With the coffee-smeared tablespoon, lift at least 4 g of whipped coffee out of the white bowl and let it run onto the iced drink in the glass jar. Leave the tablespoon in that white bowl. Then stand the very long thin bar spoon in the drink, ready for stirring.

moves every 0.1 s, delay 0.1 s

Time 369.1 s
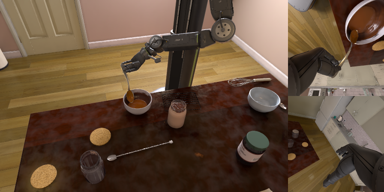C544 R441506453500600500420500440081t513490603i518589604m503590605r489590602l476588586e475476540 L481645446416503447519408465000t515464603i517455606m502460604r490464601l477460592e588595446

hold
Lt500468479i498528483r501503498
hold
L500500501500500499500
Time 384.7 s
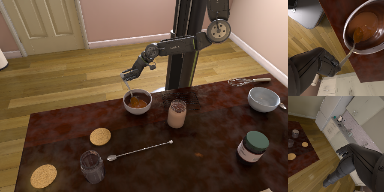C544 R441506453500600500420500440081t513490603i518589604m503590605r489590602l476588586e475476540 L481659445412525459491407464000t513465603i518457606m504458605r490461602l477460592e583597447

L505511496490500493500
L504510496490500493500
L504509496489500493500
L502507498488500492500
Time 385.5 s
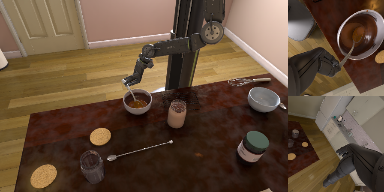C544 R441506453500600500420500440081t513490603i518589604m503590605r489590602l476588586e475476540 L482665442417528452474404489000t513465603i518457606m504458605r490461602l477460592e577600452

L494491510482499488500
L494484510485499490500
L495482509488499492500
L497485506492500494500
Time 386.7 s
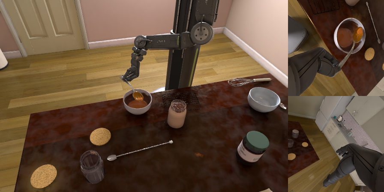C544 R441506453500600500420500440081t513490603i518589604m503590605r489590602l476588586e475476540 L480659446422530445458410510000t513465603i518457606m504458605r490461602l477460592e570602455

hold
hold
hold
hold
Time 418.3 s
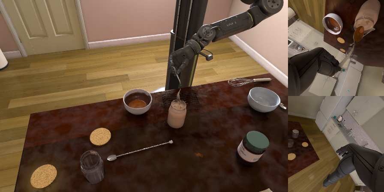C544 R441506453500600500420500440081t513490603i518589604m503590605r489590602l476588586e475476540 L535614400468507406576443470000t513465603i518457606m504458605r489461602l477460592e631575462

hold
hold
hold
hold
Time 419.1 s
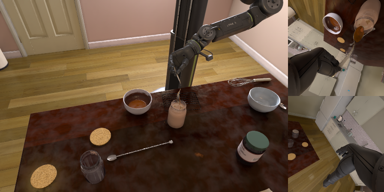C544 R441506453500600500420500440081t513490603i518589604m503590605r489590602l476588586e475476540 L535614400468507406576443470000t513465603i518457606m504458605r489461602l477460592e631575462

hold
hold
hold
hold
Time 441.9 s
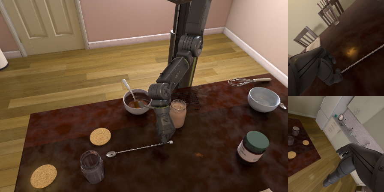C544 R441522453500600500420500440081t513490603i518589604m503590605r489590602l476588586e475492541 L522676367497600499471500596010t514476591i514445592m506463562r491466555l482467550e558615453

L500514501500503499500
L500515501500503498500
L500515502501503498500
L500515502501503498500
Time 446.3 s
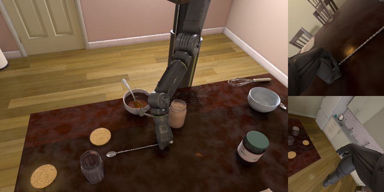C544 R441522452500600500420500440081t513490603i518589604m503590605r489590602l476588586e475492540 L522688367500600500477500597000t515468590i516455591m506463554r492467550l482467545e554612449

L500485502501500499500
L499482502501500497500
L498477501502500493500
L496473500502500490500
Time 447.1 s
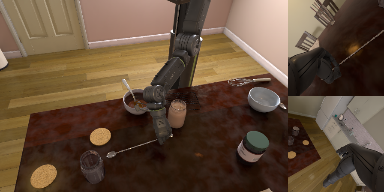C544 R441522452500600500420500440081t513490603i518589604m503590605r489590602l476588586e475492541 L521675367513599503477500597000t515468590i516456591m506463554r492467550l482467545e552611448

L498485501501500494500
L499491501t500497499i501504498m500499500r500499499l500499499
hold
L500498502500500499500
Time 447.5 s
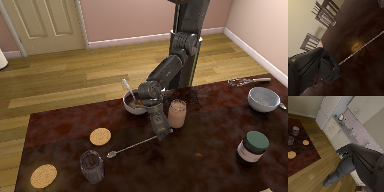C544 R441522453500600500420500440081t513490603i518589604m503590605r489590602l476588586e475492541 L520671367520598505477500597000t515468590i516456591m506463554r492466549l482467544e551610448

hold
hold
L499491501501501496500t500496498r500499499l500499500
L496481500502502492500
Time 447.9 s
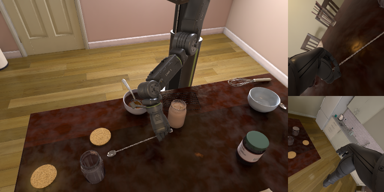C544 R441522453500600500420500440081t513490603i518589604m503590605r489590602l476588586e475492541 L520670367521598505477500597000t515468590i516456591m506462554r492466549l482466544e551610448

L493468499503503486500
L490458499503505481500
L490453499504506477500e472477491
L491452499503508476500e463479499
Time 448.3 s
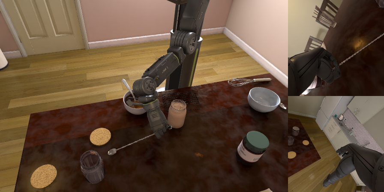C544 R441522452500600500420500440081t513490603i518589604m503590605r489590602l476588586e475492541 L518660366538592506482501598000t515468590i516456591m506462554r492465548l482465544e546605445

L492454500503509476500e460481506
L494457502503510476500e463484510
L496461503502512476500e471489511
L498463503501513477500e479494512
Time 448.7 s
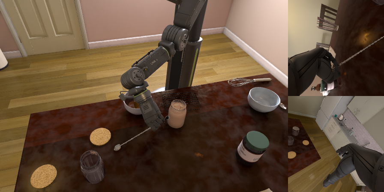C544 R441522453500600500420500440081t513490603i518589604m503590605r489590602l476588586e475492541 L517646366560580504492501600000t515468590i516456591m506462554r492465548l482465544e535601447

L501465503500514478500e487501514
L503467504499515479500e493508517
L505467506498517480500e498515521
L507465508497518481500e500519526
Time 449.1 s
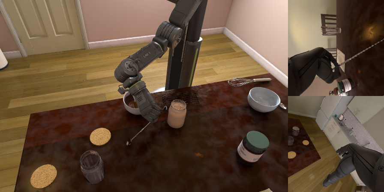C544 R441522453500600500420500440081t513490603i518589604m503590605r489590602l476588586e475492541 L517636366575566495506501600000t515468590i516456591m506462554r492465548l482465544e532603453

L509463511497519482500e503522530
L512462512496519483500
L514461514495520484500
L516460515495522486500e527527524
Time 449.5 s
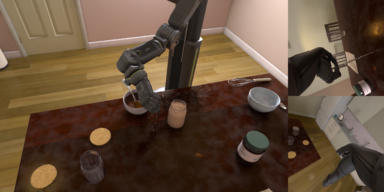C544 R441522453500600500420500440081t513490603i518589604m503590605r489590602l476588586e475492541 L521623368583549474529501596000t514468590i516456591m506462554r492465548l482465544e534610462

L517459516494523487500
L517459517494523488500
L518460518494523488500
L519462518494523489500e543520511
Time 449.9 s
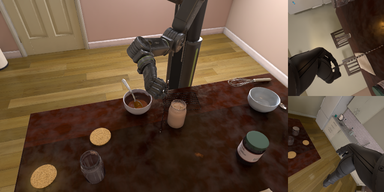C544 R441522453500600500420500440081t513490603i518589604m503590605r489590602l476588586e475492541 L525612371581538455549501587000t514468590i516456591m506462554r492465548l482465544e544618469

L520465519494524490500e553519504
L520469520494524492500e562516498
L520473522494525493500e569511496
L520476523495525495500e572506497
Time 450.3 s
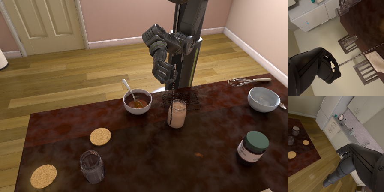C544 R441522453500600500420500440081t513490603i518589604m503590605r489590602l476588586e475492540 L531601376570527433569500572000t514468590i516456591m506462554r492465548l482465544e562624471

L521480524495526496500e574501500
L522483526496526496500
L525488528496526497500
L527493530496525498500
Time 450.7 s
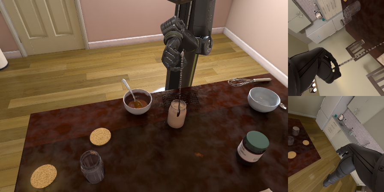C544 R441522453500600500420500440081t513490603i518589604m503590605r489590602l476588586e475492540 L536595382550520416586499551000t514468590i516456591m506462554r492465548l482465544e585624472

L525498529497522499500
L522501525498518499500
L514501517499512499500
L508501510
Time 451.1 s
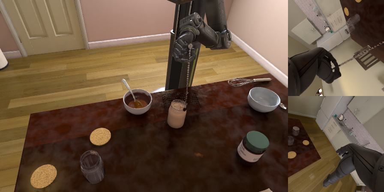C544 R442521453500600500420500440081t513490603i518589604m503590605r489590602l476588586e475492540 L544595391528516405596499528000t514468590i516456591m506462554r492465548l482465544e606619478

hold
hold
hold
hold
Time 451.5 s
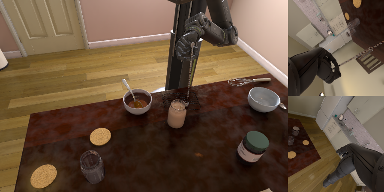C544 R441522452500600500420500440081t513490603i518589604m503590605r489590602l476588586e475492540 L544595392526516405597499526000t514468590i516456591m506462554r492465548l482465544e608618479

hold
Lt501496499
hold
L500499501501500501500
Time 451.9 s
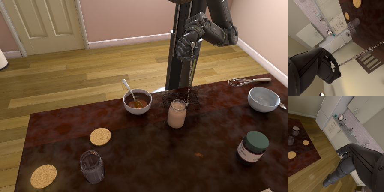C544 R441522453500600500420500440081t513490603i518589604m503590605r489590602l476588586e475492540 L544595392526516405597499526000t515468591i516456591m506462554r492465548l482465544e608618479

L501498501503499502500
L501498501506499503500
L502498500507499504500
L502500500508500505500
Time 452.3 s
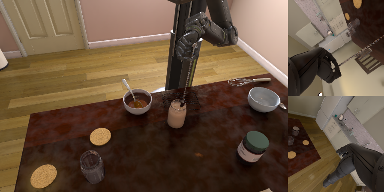C544 R441522453500600500420500440081t513490603i518589604m503590605r489590602l476588586e475492540 L545595392526520406596500527000t515468591i516456591m506462554r492465548l482465544e608618478

L502502499507500505500
L502504500506500504500
L501504500505499503500
L501503501
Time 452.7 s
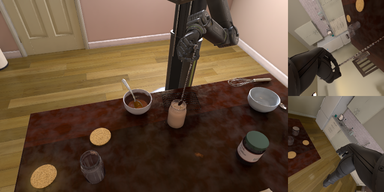C544 R441522453500600500420500440081t513490603i518589604m503590605r489590602l476588586e475492540 L545596391525529408596502527000t515468591i516456592m506462554r492465548l482465544e608617477

hold
L500500502500500500500
hold
hold
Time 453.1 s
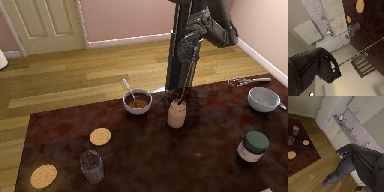C544 R441522453500600500420500440081t513490603i518589604m503590605r489590602l476588586e475492540 L545597391525531408596503528000t515468591i516456592m506462554r492465548l482465544e608617477

hold
L501499501500500499500
L500500501
L500500502499499497500
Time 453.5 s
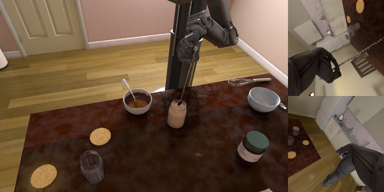C544 R441522453500600500420500440081t513490603i518589604m503590605r489590602l476588586e475492540 L545597391526530408596502527000t515468591i516456592m506462554r492465548l482465544e608617476

L500501502499499497500
L500502502499499496500
L500503502499499497500
L500505502499499497500
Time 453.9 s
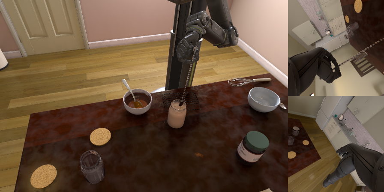C544 R441522453500600500420500440081t513490603i518589604m503590605r489590602l476588586e475492540 L545598391527529408596499528000t515468591i516456592m506462554r492465548l482465544e607618476

L501506502
L501507501
L501506501
hold
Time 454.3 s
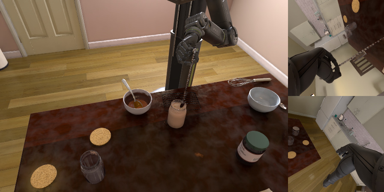C544 R441522453500600500420500440081t513490603i518589604m503590605r489590602l476588586e475492540 L545600391529528408596497529000t515468591i516456592m506462554r492465548l482465544e607618478

hold
hold
hold
L500500502
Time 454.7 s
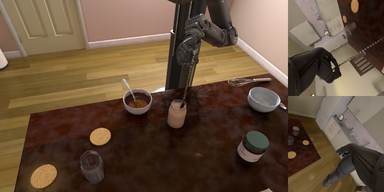C544 R441522453500600500420500440081t513490603i518589604m503590605r489590602l476588586e475492540 L545600391529528408596497529000t515468591i516456592m506462554r492465548l482465544e607618478

L501502502
L501505502
L501507502
L500508502
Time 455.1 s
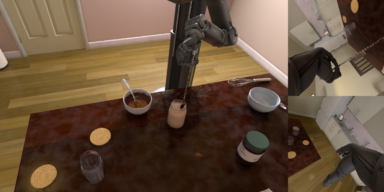C544 R441522453500600500420500440081t513490603i518589604m503590605r489590602l476588586e475492540 L545601391529528408596497529000t515468591i516456592m506462554r492465548l482465544e608618479

L500509501
L500509501
L500509501
L501509502
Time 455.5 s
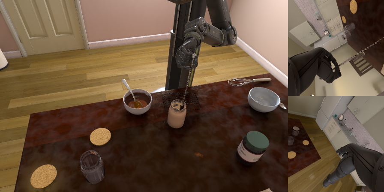C544 R441522453500600500420500440081t513490603i518589604m503590605r489590602l476588586e475492540 L545605391529528408596497529000t515468591i516456592m506462554r492465548l482465544e607619481

L501509502t501496497
L501509502
L500509502
L500509502
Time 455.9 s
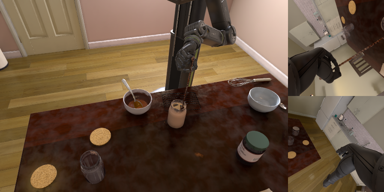C544 R441522453500600500420500440081t513490603i518589604m503590605r489590602l476588586e475492540 L546608391529528408596497529000t515468591i516456591m506462554r492465548l482465544e607619483

L500509502
L500510501
L500510501
L500512501
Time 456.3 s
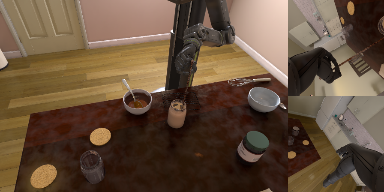C544 R441522453500600500420500440081t513490603i518589604m503590605r489590602l476588586e475492540 L545611391529528408596497529000t515468590i516456591m506462554r492465548l482465544e607619485

L500512502
L500513502
L501513501
L501514500501500501500
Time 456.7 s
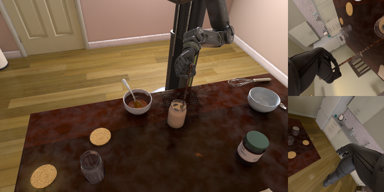C544 R441522453500600500420500440081t513490603i518589604m503590605r489590602l476588586e475492540 L545615391529528408596497529000t515468590i516456591m506462554r492465548l482465544e606620488

L502514498502500502500
L504514496504500503500
L505515494506500503500
L506515493508501504500
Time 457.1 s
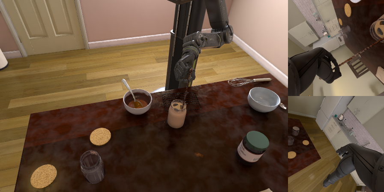C544 R441522453500600500420500440081t513490603i518589604m503590605r489590602l476588586e475492540 L546620390528531409596499529000t515468590i516456591m506462554r492465548l482465544e607620488

L506516491510500505500
L506515491511500506500
L506515490511500506500
L506515491512500507500
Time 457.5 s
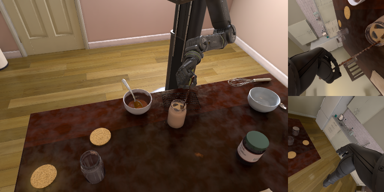C544 R441522453500600500420500440081t513490603i518589604m503590605r489590602l476588586e475492540 L548626387526543413596501529000t515468590i516456591m506462554r492465548l482465544e609618484

L506515491512500507500
L506514492512500507500
L505513493510500506500
L504510495508500504500
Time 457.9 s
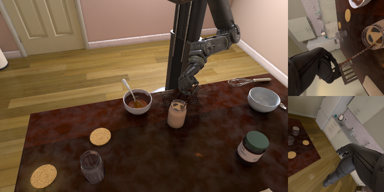C544 R441522453500600500420500440081t513490603i518589604m503590605r489590602l476588586e475492540 L549630384523553419596504529000t515468590i516456591m506462554r492465548l482465544e612616479

L502507498506500503500
L501504500
hold
hold
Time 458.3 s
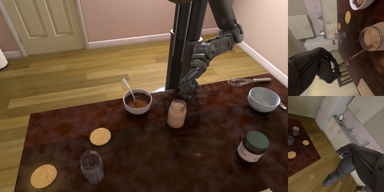C544 R441522453500600500420500440081t513490603i518589604m503590605r489590602l476588586e475492540 L550633383521559422595505529000t515468590i516456591m506462554r492465548l482465544e613615477

hold
hold
hold
hold
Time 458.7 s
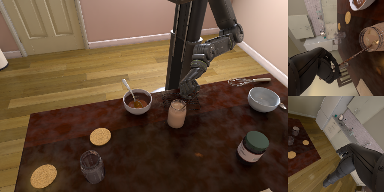C544 R441522453500600500420500440081t513490603i518589604m503590605r489590602l476588586e475492540 L550633383521560422595505529000t515468590i516456591m506462554r492465548l482465544e613615477

hold
hold
hold
hold
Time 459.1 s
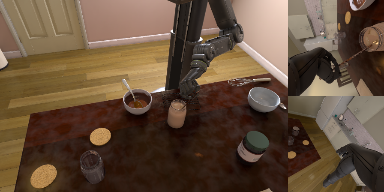C544 R441522453500600500420500440081t513490603i518589604m503590605r489590602l476588586e475492540 L550633383521560422595505529000t515468590i516456591m506462554r492465548l482465544e613615477

hold
hold
hold
Lt501497499i500502499
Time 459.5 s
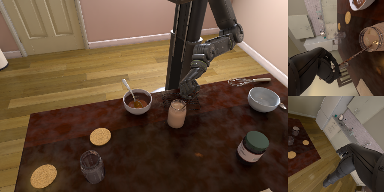C544 R441522453500600500420500440081t513490603i518589604m503590605r489590602l476588586e475492540 L550633383521560422595505529000t515468590i516456591m506462554r492465548l482465544e613615477

Lt500499500i500501500
Lt500501500i500499500
Lt500502500i500498500
Lt500503500i500497500
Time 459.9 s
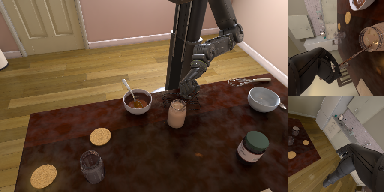C544 R441522453500600500420500440081t513490603i518589604m503590605r489590602l476588586e475492540 L550633383521560422595505529000t515469591i516455592m506462554r492465548l482465544e613615477

Lt500505500i499494500m500500502r500500501l500500501
Lt499509500i498489500m500501504r500501504l500502502
Lt499512500i498486500m500500505r500501503l500502503
Lt499509500m500500505l500501502
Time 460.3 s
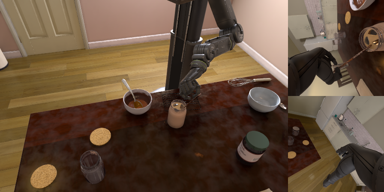C544 R441522453500600500420500440081t513490603i518589604m503590605r489590602l476588586e475492540 L550633383521560422595505529008t515476591i515447592m506463557r492466550l482466545e613615477

Lm500500504r500501503
Ll501500501
Ll501500501
Lr500500502l500500501
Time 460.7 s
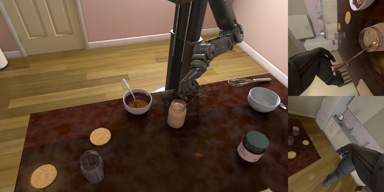C544 R441522453500600500420500440081t513490603i518589604m503590605r489590602l476588586e475492540 L550633383521560422595505529019t514482591i514439592m506463562r492467554l482467547e613615477

Ll500500501
Ll500500501
Ll500500502
hold
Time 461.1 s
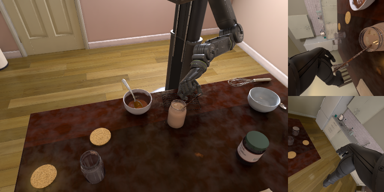C544 R441522453500600500420500440081t513490603i518589604m503590605r489590602l476588586e475492540 L550633383521560422595505529019t514483591i514439592m506463562r492467555l482467548e613615477

hold
L500498502
L499495507
L497491512
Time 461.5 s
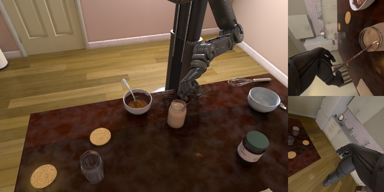C544 R441522453500600500420500440081t513490603i518589604m503590605r489590602l476588586e475492540 L550633383521559422595505529019t514483591i514439592m506463562r492467555l482467550e613615478

L496487518
L493485522t500502500i500499500
L490484526
L485484531t499504500i499496500
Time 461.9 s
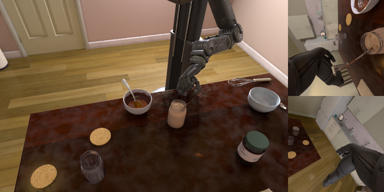C544 R441522453500600500420500440081t513490603i518589604m503590605r489590602l476588586e475492540 L548630388521559422595505529020t514483591i514438592m506463562r492467555l482467550e613615481

L480486535t499504500i499495500
L477487537i499497500e481513521
L478489534t499504500i500496500
L482491528i500497500
